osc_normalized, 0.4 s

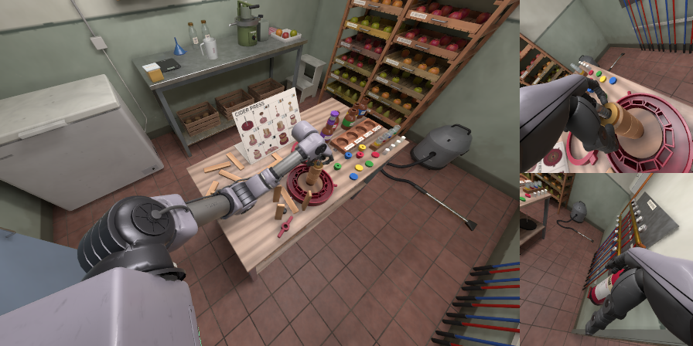R 423 -451 501, 0 0 -100, 100 0 0, 96, tips 15 -12 123, 26 105 124, 5 106 125, -16 106 122, -40 102 103. L 630 405 174, -1 2 -100, -99 16 1, 22, tips 16 -21 108, 23 -71 109, 5 -45 63, -12 -42 56, -28 -39 51. Base. Head 65 54. Camera 190 66 789, 24 53 -81, 91 -42 0

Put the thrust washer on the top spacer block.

[0.000, 0.000, 0.000, 0.000, 0.000, 0.000, -1.00, 0.000, 0.000, 0.000, 0.000, 0.000, 0.000, 0.000, 0.000, 0.000, 0.000, 0.000, 0.000, 0.000, 0.000, 0.000, 0.000, 0.000, 0.000, 0.000, 0.000, 0.000, 0.51, -0.005, 0.036, 0.007, 0.000, -0.034, 0.008, 0.000, 0.000, 0.000, 0.000, 0.000, 0.000, -0.003, -0.001, 0.000, 0.000, 0.000, 0.000, 0.000, 0.000]
